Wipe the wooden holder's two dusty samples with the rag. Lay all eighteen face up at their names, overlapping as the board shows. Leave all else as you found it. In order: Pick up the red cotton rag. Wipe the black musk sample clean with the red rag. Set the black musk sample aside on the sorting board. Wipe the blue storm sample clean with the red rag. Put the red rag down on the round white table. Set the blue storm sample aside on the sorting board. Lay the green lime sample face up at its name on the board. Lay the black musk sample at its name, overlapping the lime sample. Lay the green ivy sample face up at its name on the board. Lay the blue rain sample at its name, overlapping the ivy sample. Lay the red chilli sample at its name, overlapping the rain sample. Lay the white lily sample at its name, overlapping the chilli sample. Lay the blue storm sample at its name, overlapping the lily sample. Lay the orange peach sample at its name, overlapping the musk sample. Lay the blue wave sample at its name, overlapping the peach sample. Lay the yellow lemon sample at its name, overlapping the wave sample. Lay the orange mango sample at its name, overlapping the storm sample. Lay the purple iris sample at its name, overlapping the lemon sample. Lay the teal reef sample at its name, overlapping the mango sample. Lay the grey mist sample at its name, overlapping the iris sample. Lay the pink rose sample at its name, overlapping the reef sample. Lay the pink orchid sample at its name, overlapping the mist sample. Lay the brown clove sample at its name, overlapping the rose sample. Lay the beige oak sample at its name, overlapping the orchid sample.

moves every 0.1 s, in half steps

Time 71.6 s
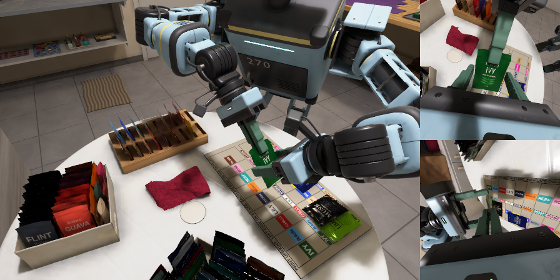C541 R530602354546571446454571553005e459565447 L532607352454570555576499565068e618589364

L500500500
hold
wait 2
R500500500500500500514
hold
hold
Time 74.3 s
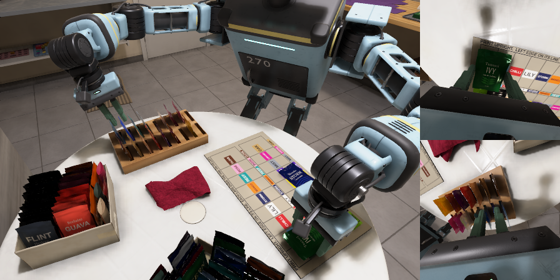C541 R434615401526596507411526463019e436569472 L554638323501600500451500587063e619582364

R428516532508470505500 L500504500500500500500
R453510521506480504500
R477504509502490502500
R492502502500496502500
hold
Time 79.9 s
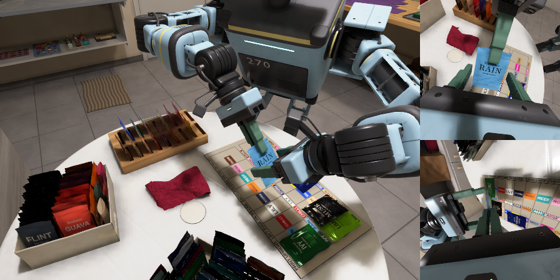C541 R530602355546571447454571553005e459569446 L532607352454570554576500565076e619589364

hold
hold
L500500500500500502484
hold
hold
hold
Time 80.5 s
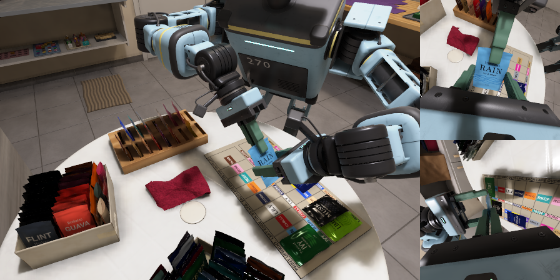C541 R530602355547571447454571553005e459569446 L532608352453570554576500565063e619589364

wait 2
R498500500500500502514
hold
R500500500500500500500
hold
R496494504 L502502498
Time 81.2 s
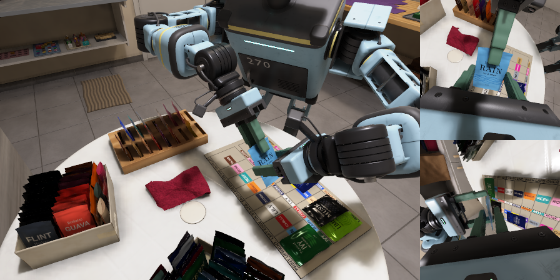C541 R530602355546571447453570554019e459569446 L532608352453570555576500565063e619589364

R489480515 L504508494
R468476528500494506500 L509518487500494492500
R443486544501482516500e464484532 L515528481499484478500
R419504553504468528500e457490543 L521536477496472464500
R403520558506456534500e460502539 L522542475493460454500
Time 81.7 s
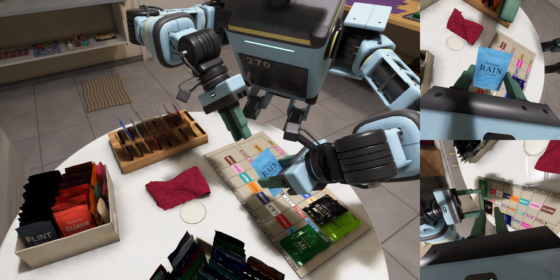C541 R518599364544577453439564547019e451566453 L535613348458577549567490573063e620588364

R398532560506448536500e462508538 L522542473489452451500
R395536559506444534500e468508534 L522542473487448451500
R393534559508442532500 L522540473485446455500
R394536561510440529500 L524540472483444457500e498478498
R394536561512440525500 L524540470480442461500
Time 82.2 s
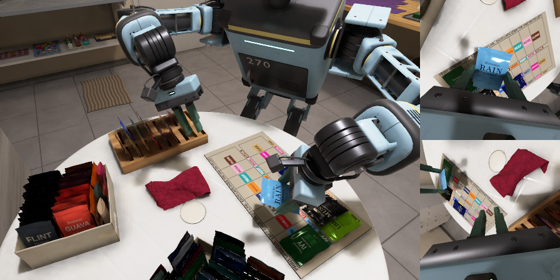C541 R489608380535591479408538509019e442569463 L542625340480595522516481597063e620583364

R394534561513440521500 L524538470476442465500
R395530559513440517500e487504519 L524538472476442469500
R397530556515440515500e493500510 L522536475474444474500
R411526550513448511500e494500506 L519530479475452480500
R432522538510460505500 L515522483479462485500
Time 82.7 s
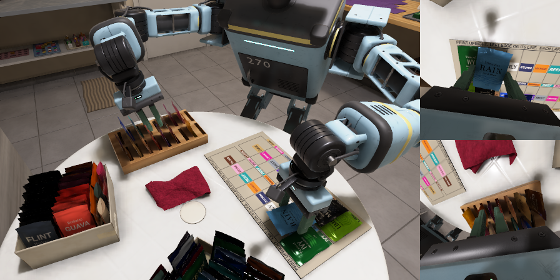C541 R461616395525597507411525462019e439570467 L548635333502600494463506593063e619581364

R455514525508474504500 L509514489485474491500
R479508511504486504500 L504506494494488496500
R492502504 L502502498
L502500500500500500500
R500500500 L500500500
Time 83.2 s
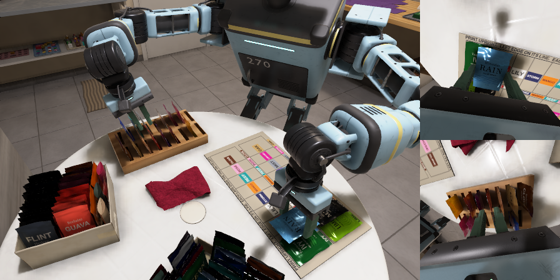C541 R455618398521597513416525451019e438571468 L549637331507599488452514587063e618581364

hold
hold
hold
R504510498502500498500 L500512502
R506520498502502498500 L500522504500498500500
R508530500 L500528502
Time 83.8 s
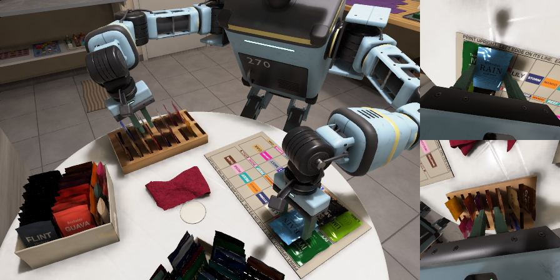C541 R455620398522596514416526452019e438572467 L549639332508599488452514586063e618583364

R506532504 L500524498
R506530504 L502516498
R506522504500500500487 L502508500500500500510
R504512502 L500504500500500500509
R500506500
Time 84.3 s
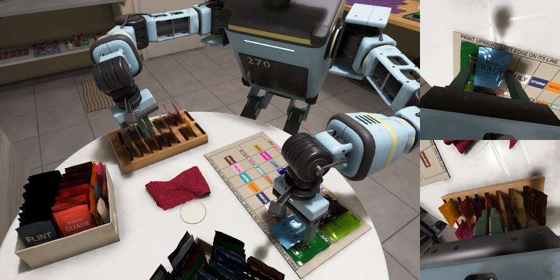C541 R457626399522597514416526452005e438576468 L550643331508599488451514586072e618584364

R500502500
R500498500 L498500500
R500478500496500506500 L498486502502504502500
R498450498491500515500 L496468504504510504504
R496414498486500525500e497442512 L491450511515528511500
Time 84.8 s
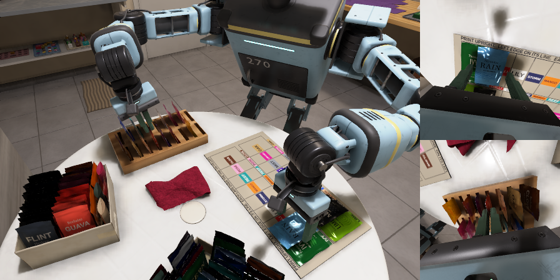C541 R457619399515598509415517451005e437573469 L549638332505599491457510590076e618583364

R498390494482500533500e501426516 L483440519525548518500
R513396485480508527500e508434505 L481438523530558524500
R536420474479520515500 L478440525528562530500
R567456456478538495500 L476442526524564537500
R596486440477552479500 L478442525522564539500
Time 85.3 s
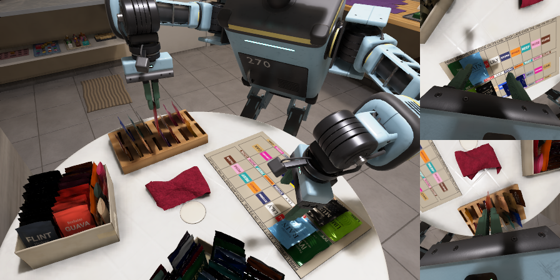C541 R465598393500600490406497465005e439559469 L543623338482597517507484598076e621581364

R610504433480558467500e522510463 L479440523519562543500e502502500
R614506429482560461500e524512462 L477438523517560547500e498500500
R614506431483558459500e524518460 L478436525513556549500
R614506431487558457500e528522462 L479440523509550552500
R612508431489556453500e528526462 L483452519507540544500
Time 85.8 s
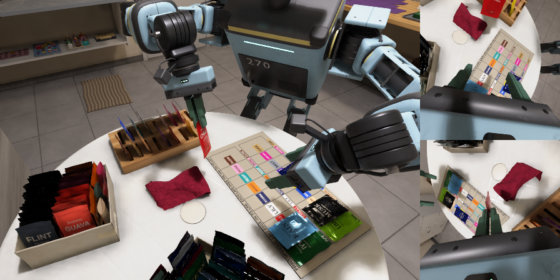C541 R499599372525591466408534522005e447563458 L537605345458577548567491573076e620582364

R614508429491554450500e532532460 L489464513504528534500
R610510431495550448500e536530460 L493480508501516520500
R604508435497546450500e538532462 L498492502501506510500
R585504447497538458500e534528468 L498496500500502504500
R564506462500528466500e525526478
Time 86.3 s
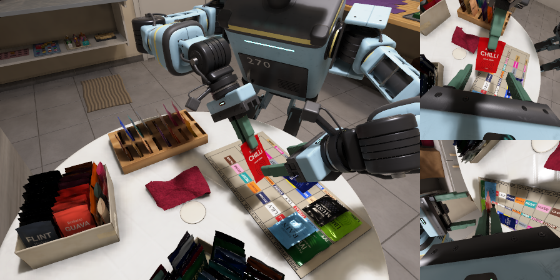C541 R526601356544574449446567551005e457570448 L536601347454571553576500565076e619583364

R535504478501516478500e513516489
R515502489499506490500
hold
hold
hold
L493512510502500502500
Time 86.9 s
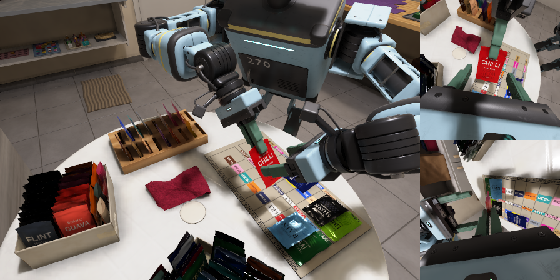C541 R530602354547571447454571554005e459573446 L536601347454571553576500565076e619583364

L485524521504498502500
L483526523502498502500
L485522519
L491516513
L494510506
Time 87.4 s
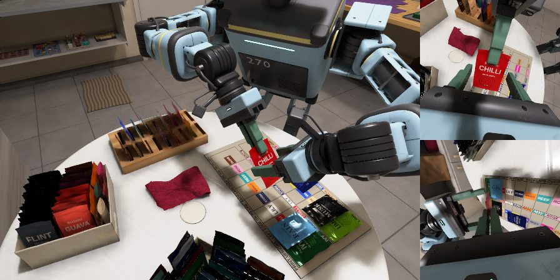C541 R530602354547571447454571554005e459573446 L532606351452569554575500566076e620588364

L498504502
hold
L500500500
L500500500500500500484
hold
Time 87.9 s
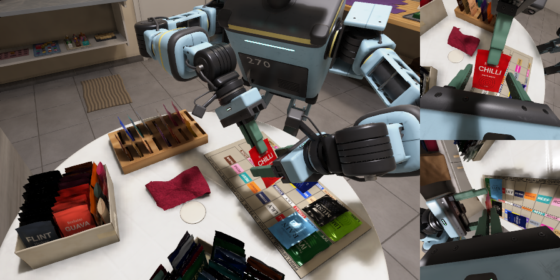C541 R530602354547571447454571554005e459573446 L532607352452569554575500566068e620588365

hold
hold
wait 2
R500500498500502500514 L500500500
hold
hold
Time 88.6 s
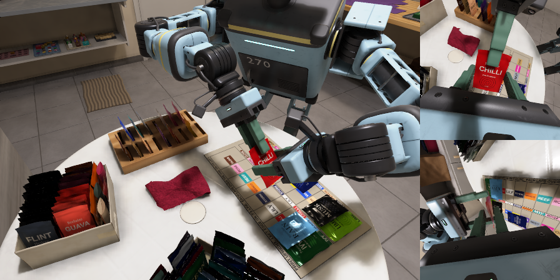C541 R530602354546571447454571554019e459573446 L532607352452569554575500566063e620588364

hold
R496494506 L502502498
R489482515 L506508494
R470476532500494506500 L509518489500494492500
R449482553501484514500 L513528485499484478500
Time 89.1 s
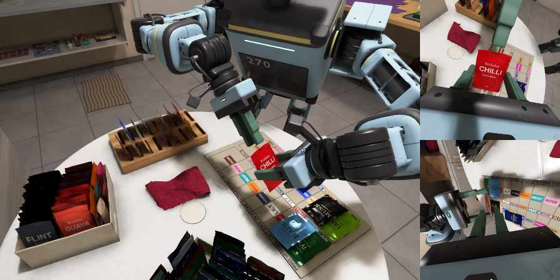C541 R525598359546572448450569552019e456571448 L533610350454572552573497569063e620588365

R430498568501472522500 L513536485496472466500
R421516577504462530500e449494551 L515542487493462454500
R415528583506456532500e451498553 L515544485491454450500
R413530584506454532500e455504553 L517542485489448451500
R413530586506452530500e459506553 L517540485485446455500
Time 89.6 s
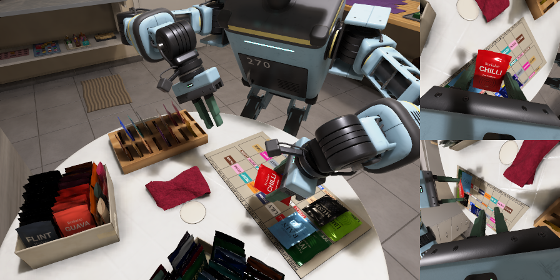C541 R502603381539586467418549529019e442571462 L537621346472591530533480592063e621585364

R413530586508450528500e461504556 L517540485483446457500
R413530586509448523500e467504552 L517540485480444461500
R413530586511448521500e471508550 L517540485478442465500
R413530586511448519500e473506552 L517538485476442469500
R413528584511446517500e475504554 L515534485474444474500
